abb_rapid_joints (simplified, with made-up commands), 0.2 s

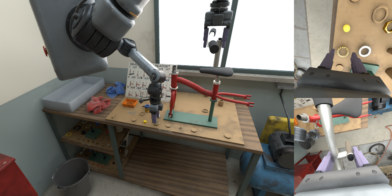R joints 138 30 -131 96 -73 38 -73, 515 -240 539, 0 0 -100, 64 -77 1, 61. L joints 61 7 -109 78 -62 -23 110, 367 5 58, 0 0 -100, 77 64 0, 52. Torso joints 522. Base. Camera -79 -694 698, 42 75 -50, 85 -52 -6
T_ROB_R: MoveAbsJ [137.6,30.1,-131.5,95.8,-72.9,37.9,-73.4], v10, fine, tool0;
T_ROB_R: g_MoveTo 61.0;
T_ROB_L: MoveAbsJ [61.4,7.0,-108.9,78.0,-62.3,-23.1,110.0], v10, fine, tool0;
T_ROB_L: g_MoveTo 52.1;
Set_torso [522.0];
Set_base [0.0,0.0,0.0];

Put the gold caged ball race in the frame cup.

T_ROB_R: MoveAbsJ [137.7,30.1,-131.5,95.6,-73.0,38.1,-73.6], v10, fine, tool0;
T_ROB_R: g_MoveTo 51.0;
T_ROB_L: MoveAbsJ [61.1,7.0,-109.1,77.6,-61.5,-23.3,109.4], v20, fine, tool0;
Set_base [0.2,0.2,0.0];
